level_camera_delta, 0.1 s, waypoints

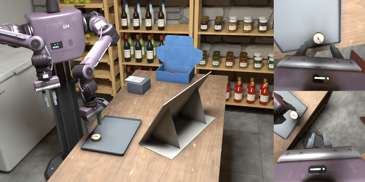R -440 641 1204, 8 99 -15, -89 0 -46, 25. L -253 773 1192, 0 100 0, -57 0 -83, 72. Base. Camera 1694, -3 45 89, 100 6 0

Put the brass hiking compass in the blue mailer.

R500500501501500500500 L503515502500500500500 B500500500
